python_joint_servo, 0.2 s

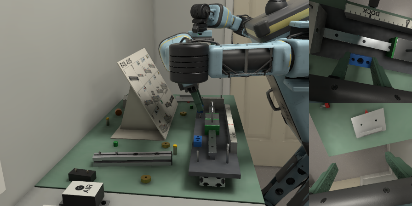R joints 143 79 -96 124 -74 104 -44, 369 -380 1066, 0 0 -100, 100 0 0, 102. L joints 116 26 -92 112 -70 90 -94, 353 64 950, -34 -1 -94, 0 100 -1, 43. Torso joints 418. Base. Camera 325 1100 1268, 18 -94 -28, -98 -17 -3
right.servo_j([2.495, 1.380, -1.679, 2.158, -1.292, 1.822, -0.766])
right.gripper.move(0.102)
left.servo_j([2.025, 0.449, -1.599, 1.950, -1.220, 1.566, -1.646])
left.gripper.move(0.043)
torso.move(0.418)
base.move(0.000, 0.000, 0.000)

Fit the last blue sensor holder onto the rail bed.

left.servo_j([2.015, 0.449, -1.605, 1.952, -1.231, 1.560, -1.646])
left.gripper.move(0.033)
